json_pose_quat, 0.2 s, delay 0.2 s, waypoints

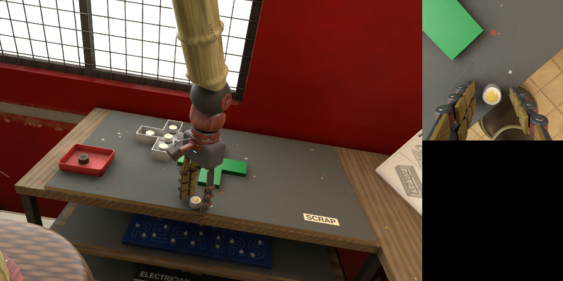R 420 -290 38, 0 0 -100, -72 -69 0, 53. Camera -134 -265 546, 85 -6 -52, 1 -99 13
{"arm": {"position": [0.420, -0.290, 0.038], "rotation": [0.001, -0.920, 0.392, 0.001], "gripper": 0.053}}

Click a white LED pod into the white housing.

{"arm": {"rotation": [0.001, -0.918, 0.396, 0.000], "gripper": 0.011}}
